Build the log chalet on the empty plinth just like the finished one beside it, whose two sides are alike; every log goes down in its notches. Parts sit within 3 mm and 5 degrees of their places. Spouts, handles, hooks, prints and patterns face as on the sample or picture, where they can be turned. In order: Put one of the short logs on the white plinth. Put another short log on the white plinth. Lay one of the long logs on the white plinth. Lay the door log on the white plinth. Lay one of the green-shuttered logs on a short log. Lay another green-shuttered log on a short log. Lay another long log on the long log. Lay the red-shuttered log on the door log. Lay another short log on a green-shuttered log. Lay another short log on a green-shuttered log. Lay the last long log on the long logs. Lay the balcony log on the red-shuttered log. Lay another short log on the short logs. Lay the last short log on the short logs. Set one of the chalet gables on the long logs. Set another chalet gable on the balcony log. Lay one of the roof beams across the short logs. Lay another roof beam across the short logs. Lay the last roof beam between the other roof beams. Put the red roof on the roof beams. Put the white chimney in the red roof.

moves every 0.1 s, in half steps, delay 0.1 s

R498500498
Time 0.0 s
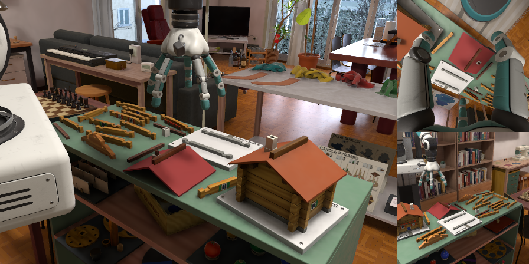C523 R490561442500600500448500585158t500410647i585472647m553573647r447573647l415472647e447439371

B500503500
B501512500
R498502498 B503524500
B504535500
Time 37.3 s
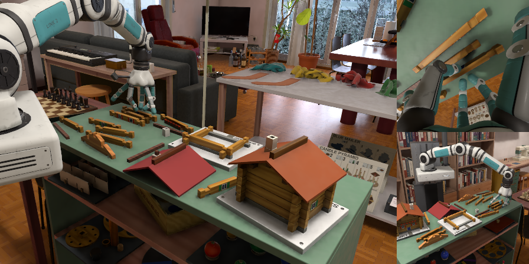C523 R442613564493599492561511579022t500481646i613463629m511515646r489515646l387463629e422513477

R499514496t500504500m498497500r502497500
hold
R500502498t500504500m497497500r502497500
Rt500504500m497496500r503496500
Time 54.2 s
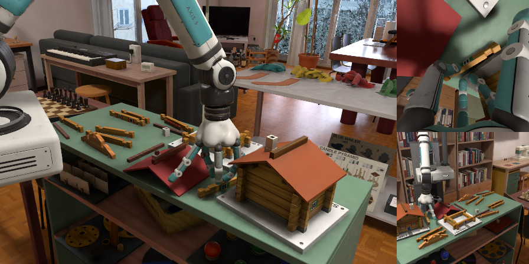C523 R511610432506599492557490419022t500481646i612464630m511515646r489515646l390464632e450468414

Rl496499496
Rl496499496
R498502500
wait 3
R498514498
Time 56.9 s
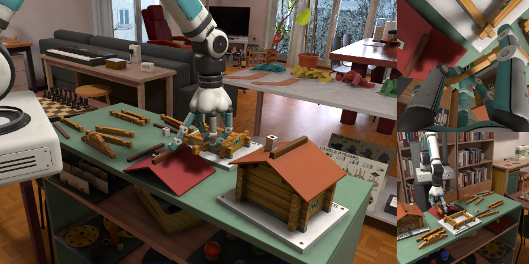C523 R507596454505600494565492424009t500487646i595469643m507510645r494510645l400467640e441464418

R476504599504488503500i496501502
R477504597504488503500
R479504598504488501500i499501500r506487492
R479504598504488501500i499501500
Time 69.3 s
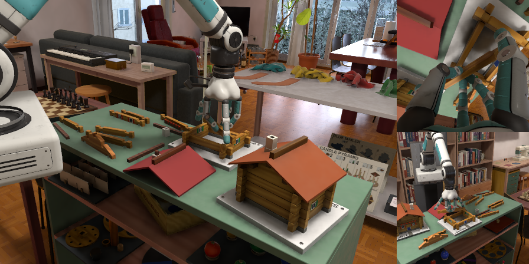C523 R514596478499600500590501544009t500487646i590471645m507510646r493510646l403468642e449473430

R478502510500462500500m497486492r503487492l498499498
R480504508500464500500
R482506507500466500500
R483508505500470500500
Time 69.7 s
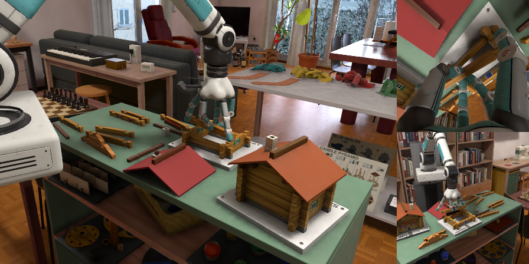C523 R510596481500600500574501567009t500487646i590471645m507510646r493510645l405469643e447473431

R485510503500478500500t500518488m497485492r503486493
R489512502500484500500
R494514501500490500500
R496512499
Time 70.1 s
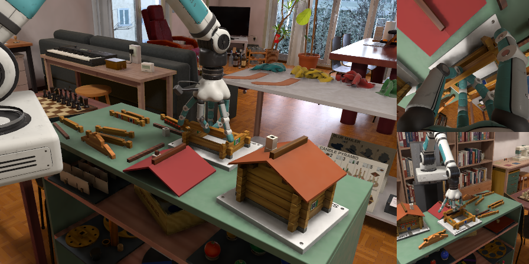C523 R507599482500600499562501578010t500487646i590471645m507510646r493510645l405469643e446473432

hold
hold
hold
R500504498
R500508498500502502500
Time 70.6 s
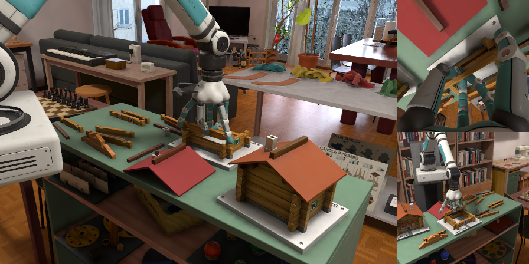C523 R507600482500600499562501578009t500487646i590471645m508510646r493510646l405469643e447473432

R500512498m497486492r502487493
R500514498500502502500
R500516498
R500514498t500513492m497490495r503491495l496499497
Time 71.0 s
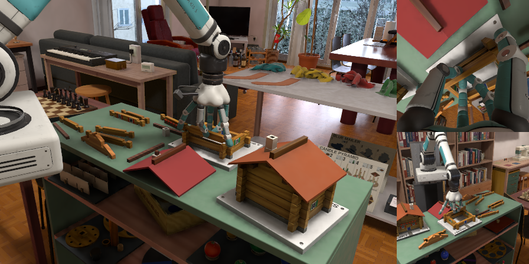C523 R507602483498600499563502578010t500487646i590471645m507510646r493510646l405469643e448475433

R500510498t500505497m499496498r500496498l499500499
R498506498t500499500m500501500r499500500l499500500
Rr499501500
R499502496m501501500
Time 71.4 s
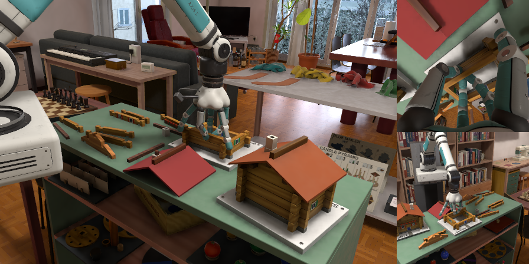C523 R507604483498600499563502578012t500485646i590471645m507511646r493511646l407470644e449476434

Rt500500499r499501500
Rt500497500i504499498m503503500r497503500l496499498
Rt500493500i510497494m506506500r495506500l492497494
Rt500493500i516495490m505506500l488496491
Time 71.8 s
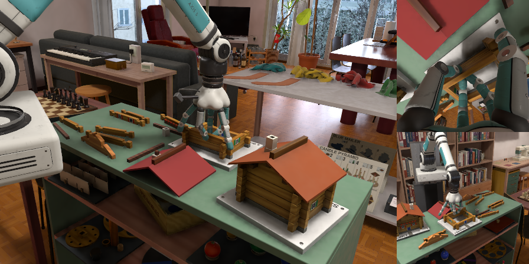C523 R507604483498600499563502578019t500482646i593470643m510514646r490514646l402468642e449476434

Rt500496501i515495490r497504501l492497494
R500498498i512496492l487496489
R500486498i509497494l491497492
R496470501
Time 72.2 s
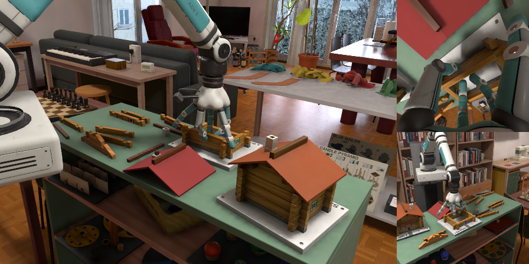C523 R507603483498600499563502578029t500478647i610464632m513518646r487518647l393465635e448475434

R477458514500500498500i503499498l494498495
R457456532502500498500t500503500m499500501r501498500
R437472551503500496500t500502499m500501500r500499499
R424494563505498497500t500506497i499500500m497497498r503496498
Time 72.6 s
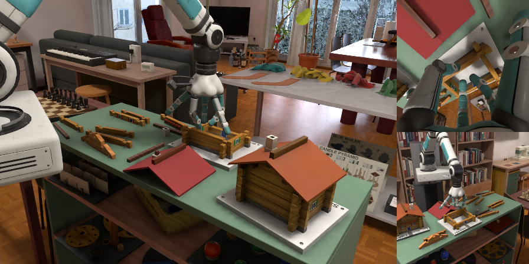C523 R501595488499600500563501577028t500479647i612464630m513518647r487517647l390464632e443471433

R417504567507498497500t500501500i501500499m499499500r501499500
R417508567507500497500t500501500m500499500
R417508567507500495500t500505498i499500502m498496498r502497498l500501500
R417508567507498495500t500512494i495501504m494491495r506492495l503501503
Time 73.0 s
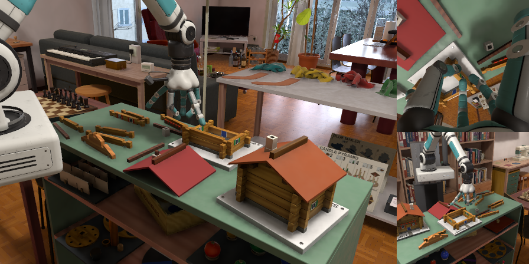C523 R483596503503600503563496578024t500481646i613464629m512517646r489516646l389464631e435470438

R417506567507498495500t500510495i494502505m494492496l506502505
R420508566507498497500t500505498i494502505m497496498r503496498l507502505
R420508566507498497500t500490505i505499496m503505504r496506504l495498495
R417508567507500497500i506498495
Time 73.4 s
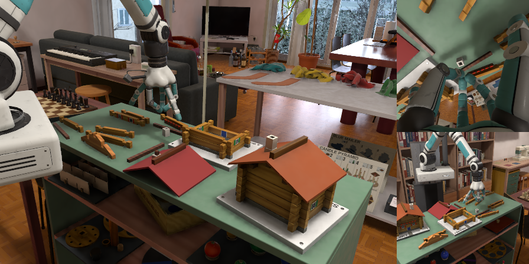C523 R464598521507599508561490578008t500490642i607465634m508510643r493510643l395466636e426471445

R417508567507500495500
R419506568507498495500
R418508565507498497500
R420510566507498497500
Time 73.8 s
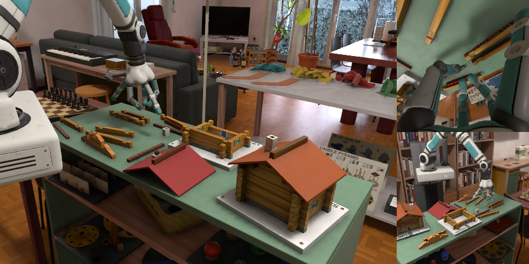C523 R448599535510599512560485578022t500481646i613464629m511515646r489516646l388463629e420473451

R425518561507498497500
R435528552505500497500
R454536536505500497500
R474538519
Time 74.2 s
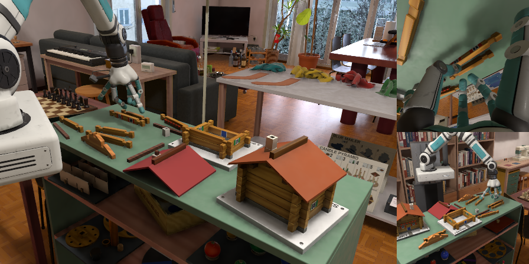C523 R432605549513598516559480578022t500481647i613463629m511515646r489516646l388463629e412480460

R489532506
R498522502
R500512498
hold
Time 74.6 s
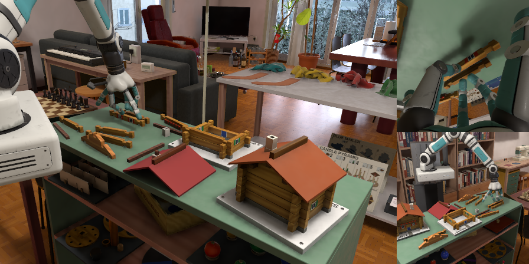C523 R431610550512598516559480578022t500481647i613463629m511515646r489516646l388463629e411483463

R498500498
hold
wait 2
R501510496
R501522496
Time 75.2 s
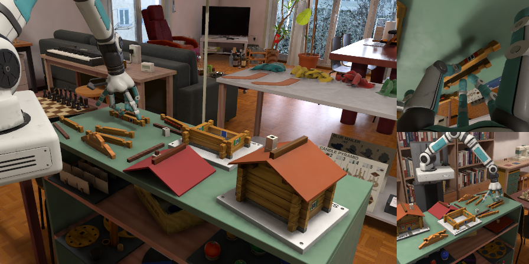C523 R431610550512598516559480578022t500481647i613463629m511515646r489516646l388463629e411483463

R500524498
R500520498t500502500m499499500r501499500
R498512498t500505500m497496500r502496500
R498506498
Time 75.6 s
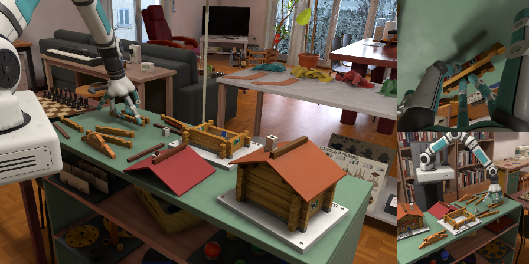C523 R431614550512598516559480578022t500481647i613463629m511515646r489516646l388463629e412486465

R498504498t500505500m497496500r503496500
Rt500501500m500499500r501499500
Rt500509494i497501502m495493495r505493495l502501502
Rt500517488i494502505m491486489r509487490l506502505
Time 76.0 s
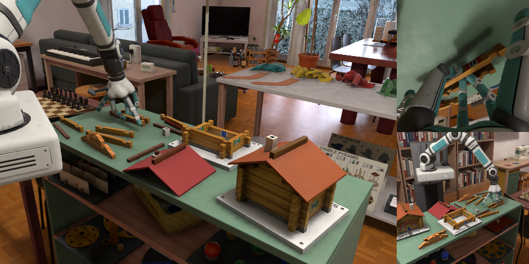C523 R431615550512598516559479578014t500486647i613463629m508513647r491513647l388463629e412486465

Rt500519487i494502505m490485489r509486489
Ri494502505m492486490l506502505
R500496498t500521485i494502505m491484488r509485489l506502505
R500484498i494502505l506502505
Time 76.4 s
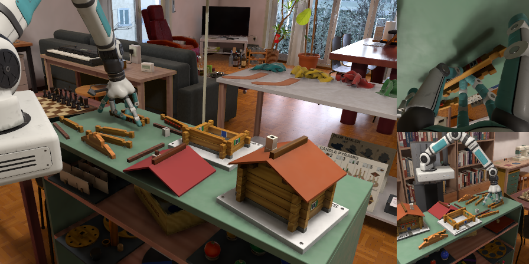C523 R431615550512598516559480578010t500487645i607465634m506511645r493511645l393465634e412486465

R503468494t500522485i494502504m491483488r509484489l506502504
R523458484i494502504l506502504
R550456473t500522484i493502504l506502504
R575464460498500502500i493502504l507502504
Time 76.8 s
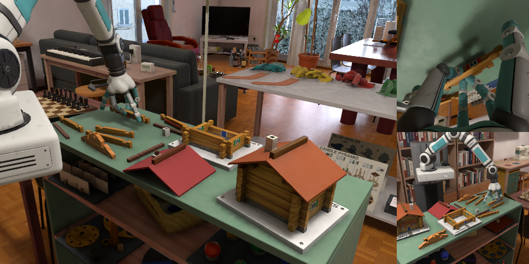C523 R433610549512598516559479578009t500488645i600468639m506511645r493511645l400467639e412483462

R589474454i493502504l507502504
R593482451498500502500i494502503
R593482451495502503500i495502502r508484489l504502502
R593482451
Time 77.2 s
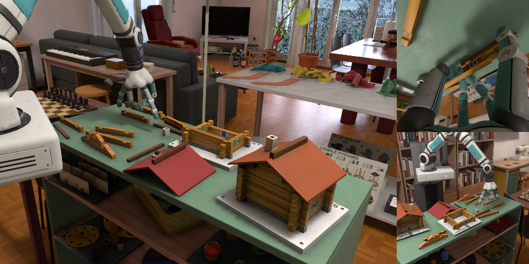C523 R451603540511598515559481578009t500488645i592470644m506511645r493511645l407470644e420477455

R593480451498500502500
R594482449495500503500m492482488r508483488l502500501
R593482451
R593482453496500501500
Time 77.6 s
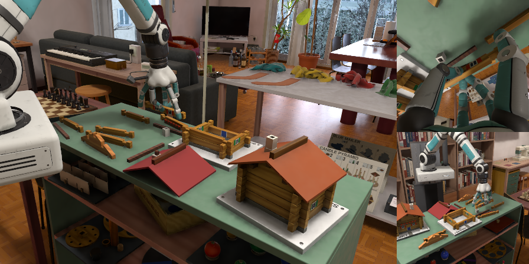C523 R474599528508599512560486578009t500488645i589471645m506511645r493510645l410471645e431476448

R593480451496500501500
R593482451496502501500
R593482451496502501500
R593482451495500503500
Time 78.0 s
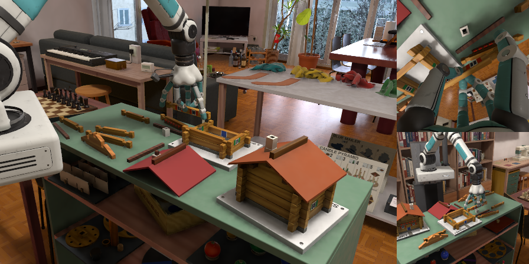C523 R495595517507599509561489579009t500488645i589471645m506510645r493510645l411471645e440477444

R593484451
R589494454498500502500m493482488r507483489
R578506458498502502500
R555520470498502502500
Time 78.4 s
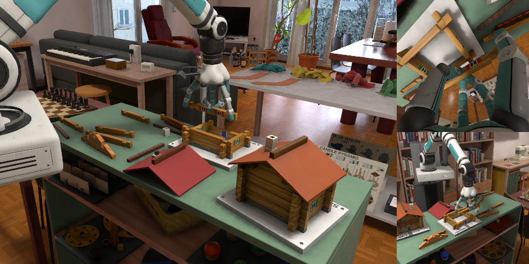C523 R512592508505600507561492579009t500488645i589471645m506510645r493510645l411471645e447480441

R532530480498500500500
R514530491
R505522497
R498512498m494481488r506483489
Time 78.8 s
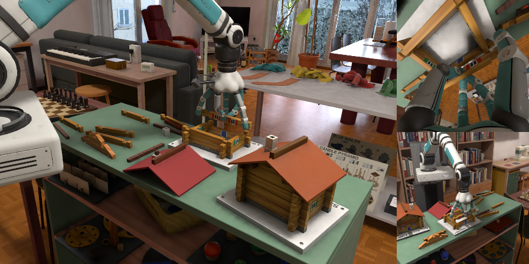C523 R521597504504600505561493579009t500487645i589471645m506510645r493510645l411471645e453485441

R499504496
hold
hold
R500506498500500502500
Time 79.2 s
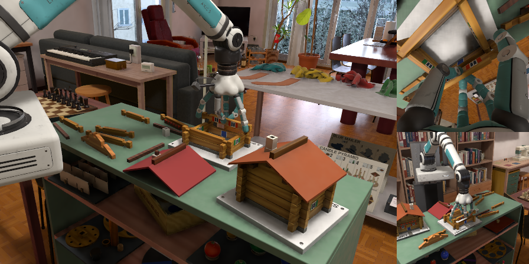C523 R521599504504600505561493579009t500487645i589471645m507510645r493510645l411471645e453485442

R500512498498500502500
R500514498
R498514498
R498514498
